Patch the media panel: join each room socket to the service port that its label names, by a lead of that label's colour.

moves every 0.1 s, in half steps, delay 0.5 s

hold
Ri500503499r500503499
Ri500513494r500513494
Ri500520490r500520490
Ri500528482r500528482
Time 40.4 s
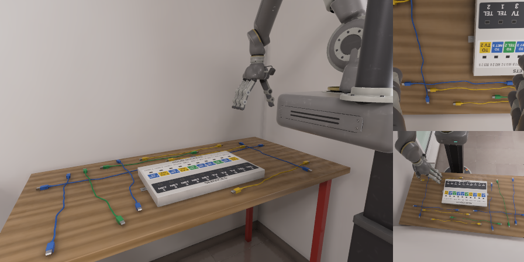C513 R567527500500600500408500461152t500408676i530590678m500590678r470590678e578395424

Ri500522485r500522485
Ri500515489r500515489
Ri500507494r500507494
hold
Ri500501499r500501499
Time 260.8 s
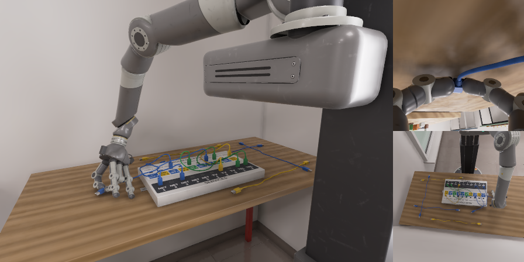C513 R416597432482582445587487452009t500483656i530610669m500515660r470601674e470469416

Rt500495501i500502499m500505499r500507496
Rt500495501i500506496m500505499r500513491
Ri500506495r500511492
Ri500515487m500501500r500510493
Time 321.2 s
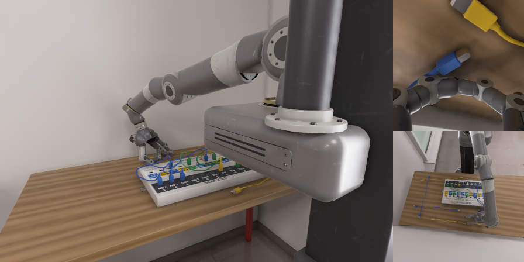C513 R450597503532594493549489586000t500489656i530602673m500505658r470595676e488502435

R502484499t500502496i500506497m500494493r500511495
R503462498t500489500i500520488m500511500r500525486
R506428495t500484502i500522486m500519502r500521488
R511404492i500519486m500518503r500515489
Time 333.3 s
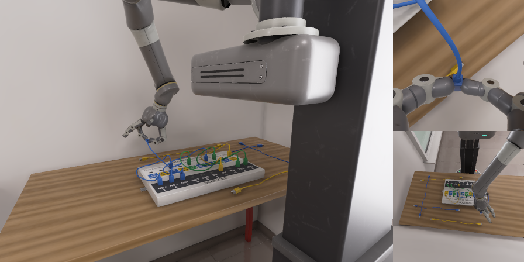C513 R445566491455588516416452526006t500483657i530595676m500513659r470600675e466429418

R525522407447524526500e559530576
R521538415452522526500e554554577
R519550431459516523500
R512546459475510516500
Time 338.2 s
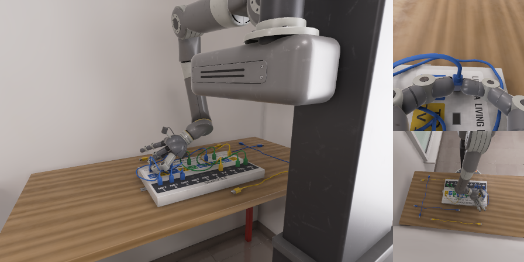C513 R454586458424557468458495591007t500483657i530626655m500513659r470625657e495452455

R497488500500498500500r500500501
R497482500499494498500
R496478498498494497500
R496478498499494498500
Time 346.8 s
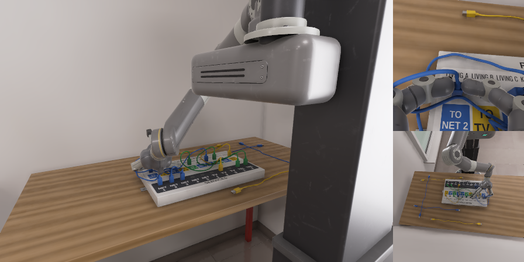C513 R453584459465557574589496546008t500483657i530609669m500514660r470616664e527482466

Rt500493501i500509492m500509501r500507494
R500498500t500496501m500504501r500507493
R502492496t500499500r500506494
R504488492m500499500r500505495
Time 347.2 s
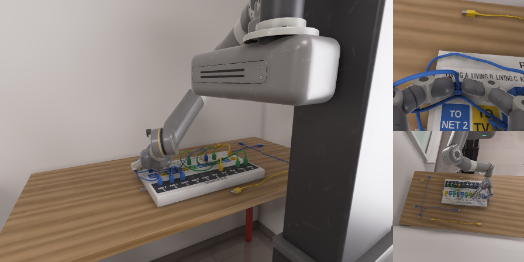C513 R453584459465557574589496546010t500481657i530615665m500515659r470620662e527482466

Rt500501500r500505494
Rr500506494
Rr500506494
Rr500506493
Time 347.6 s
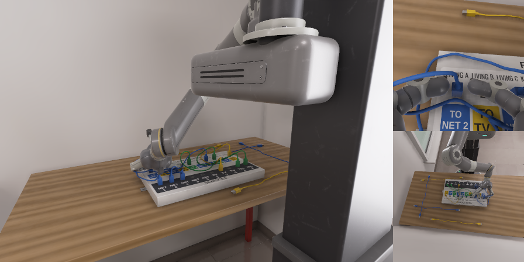C513 R453584459464557574589496546024t500475658i530624657m500522660r470623658e528481466

Rr500504495
Rr500504495
R502498496r500502496
R506496491r500503495
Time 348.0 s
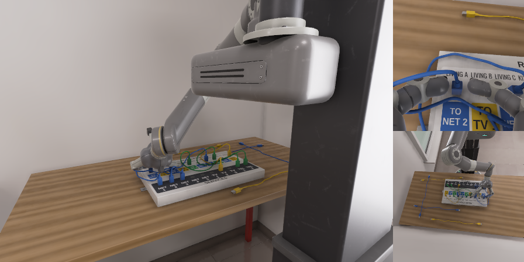C513 R454583458464557574589496546022t500476658i530624657m500522660r470625656e528481466

R510492483r500503494
R513484473r500505492
R513476468r500507490
R515470466r500508489
R515466469r500509488
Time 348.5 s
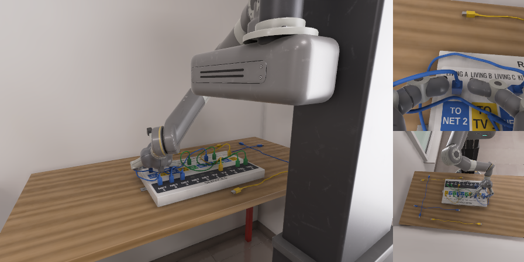C513 R454582457464557574589496546022t500476658i530624657m500522660r470624658e529481466

R512468476r500509487
R506478485r500509487
R502490493r500509487
Rr500509487
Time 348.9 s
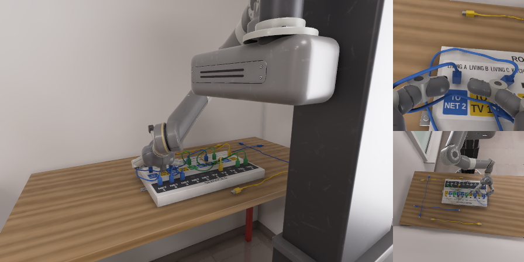C513 R457577451464558573588496547022t500476658i530624657m500522660r470625657e531483466

Rr500508488
Rr500507489
Rr500505491
Rr500504492
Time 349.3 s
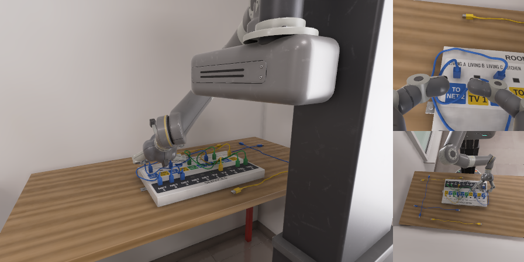C513 R459573448463557573588496547022t500476658i530624657m500522660r470630652e533483466

Rr500504493
R504494502r500504493
R508484511501500502500r500503493
R521474529504496505500r500503493
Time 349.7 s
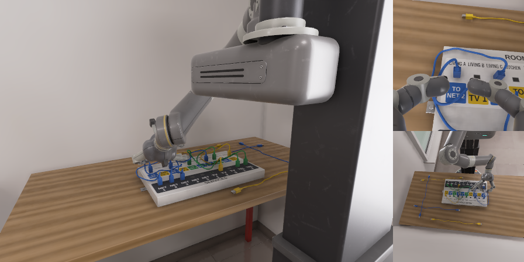C513 R459573448464557574589496546022t500476658i530624657m500522660r470633649e533483466

R546472558506490505500r500503494
R565476581510486503500r500498501
R579482593512484499500r500497503e539382506
R583488595512484496500r500496503e532388499
R585490594510486493500r500499500e531400492
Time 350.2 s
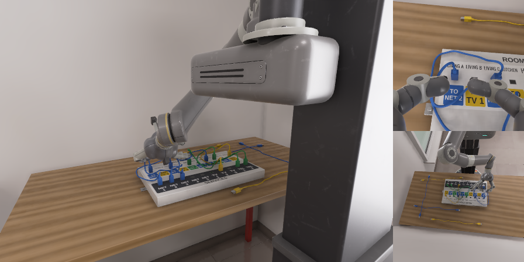C513 R462569452461555574587498549022t500476658i530624657m500522660r470632649e536478468

R589494593508488491500r500501497e529414489
R592494594509486488500r500505493e519420486
R597494605511484482500r500516484e513422483
R608492626515478476500r500531472e503420480
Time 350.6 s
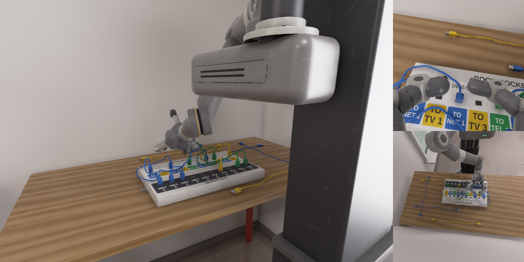C513 R476565470453549573582494557022t500476658i530624657m500522660r470625657e545454469

R617492642517470470500r500552460
R497504502500502503500r500579450e500506503 B500500500
Rr500602454e501538512
Rr500596449
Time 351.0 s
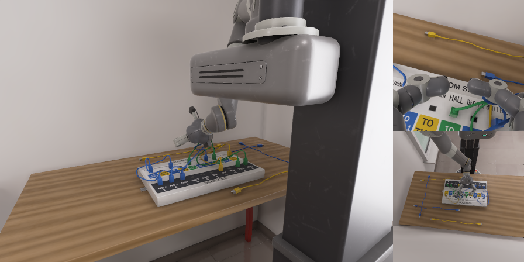C513 R495565484451551570577489563022t500476658i530624657m500522660r470571687e551439467

Rr500560455
Rr500556456
Rr500553457
R515498536
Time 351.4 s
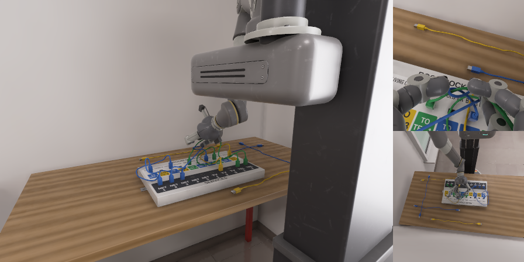C513 R495566482451555568579496561022t500476659i530625657m500522660r470579684e552437466

Rr500552457
R516498535r500551458
R516498535r500550458
R515500534r500550458
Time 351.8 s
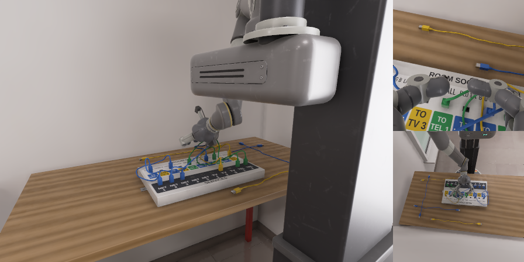C513 R494566481452554569580496559022t500476658i530624657m500522660r470588681e552438467

R515500534r500549458
R515498534513486490500
R515498534r500547459
R514498532
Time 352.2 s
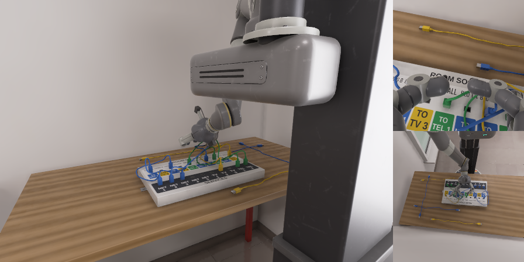C513 R494566481452554569581496559022t500476658i530624657m500522660r470591679e552439467

R512498533513486490500r500546459
R508498534506486485500
R499498533499486481500
R495498531491486477500
